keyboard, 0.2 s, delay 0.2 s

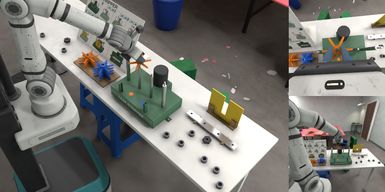R -12 994 1096, 39 84 37, 69 0 -73, 27. Base. Camera 1252, 1 75 66, 100 -1 0

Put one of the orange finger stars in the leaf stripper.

> f16 x8
